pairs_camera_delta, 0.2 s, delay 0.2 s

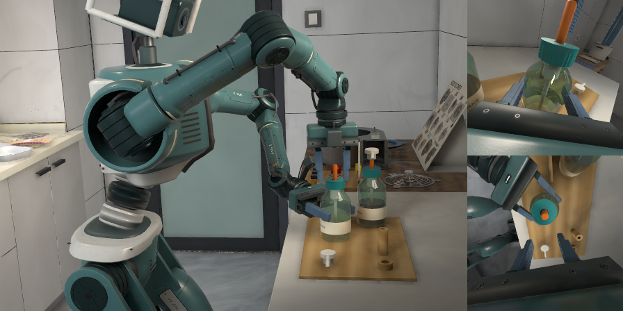R 228 47 1493, 5 97 22, 100 -5 -4, 48. L 250 136 1556, 58 30 -76, -81 16 -56, 69. Base. Camera 557, -5 -97 -22

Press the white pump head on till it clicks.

R: position x=-16 y=+75 z=-61 rotation rx=-0.8 ry=-5.4 rz=-1.2 | L: position x=+0 y=+0 z=+0 rotation rx=+0.0 ry=-0.2 rz=+0.0 grip=-6 | base forward=+0 left=+0 turn_left=+0.0
